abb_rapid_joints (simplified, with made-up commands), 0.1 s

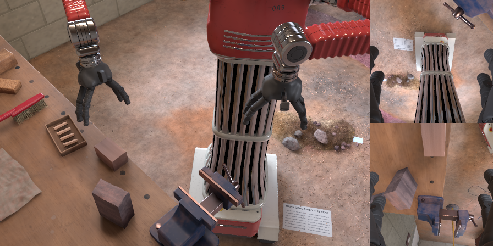R joints 7 98 -10 119 -85 65 65, 414 -440 1114, 26 14 -95, -78 62 -13, 126, tips 18 -74 147, 18 74 147, -18 74 147, -18 -74 147. L joints 105 24 -93 98 -76 91 -16, 469 51 1190, 0 0 -100, 0 -100 0, 126, tips 18 74 147, 18 -74 147, -18 -74 147, -18 74 147. Torso joints 562. Camera 1166 -79 1925, -66 -10 -74, -13 99 -2
T_ROB_R: MoveAbsJ [6.9,98.2,-10.1,118.7,-84.6,65.3,64.8], v10, fine, tool0;
T_ROB_R: g_MoveTo 126.1;
T_ROB_R: Set_thumb [18.4,-73.9,146.7];
T_ROB_R: Set_index [18.4,73.7,146.7];
T_ROB_R: Set_middle [-18.4,73.7,146.7];
T_ROB_R: Set_ring [-18.4,-73.7,146.7];
T_ROB_L: MoveAbsJ [105.1,23.7,-92.8,97.9,-76.5,91.2,-16.0], v10, fine, tool0;
T_ROB_L: g_MoveTo 126.1;
T_ROB_L: Set_thumb [18.4,74.0,146.6];
T_ROB_L: Set_index [18.4,-74.1,146.5];
T_ROB_L: Set_middle [-18.4,-74.1,146.5];
T_ROB_L: Set_ring [-18.4,74.1,146.5];
Set_torso [562.2];

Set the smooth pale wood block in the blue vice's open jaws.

T_ROB_R: MoveAbsJ [8.3,98.8,-17.5,120.3,-89.5,58.1,52.0], v300, fine, tool0;
T_ROB_L: MoveAbsJ [105.1,23.7,-92.8,97.9,-76.6,91.2,-16.0], v10, fine, tool0;
